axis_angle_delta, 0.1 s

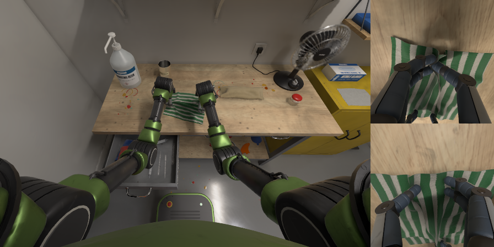R 679 -105 918, 0 0 -100, -99 15 0, 42, tips 0 -30 145, 12 30 146, -12 29 147. L 701 100 926, 0 0 -100, 100 -6 0, 0, tips 0 7 144, 12 -2 146, -12 -4 144. Base. Head 0 58. Camera 104 0 1638, 53 0 -85, 0 -100 0

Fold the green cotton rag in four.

right position: 0.1 0.0 0.1; rotation: 0.00 0.74 -0.67 0.7; gripper: 4.5; thumb: 0.0 -0.2 0.0; index: 0.0 0.3 0.1; middle: 0.0 0.1 0.0
left position: 0.0 0.0 0.0; thumb: 0.0 -2.9 -1.9; index: 0.0 2.3 -1.4; middle: 0.0 1.9 -1.0
base: 0.0 0.0 0.0
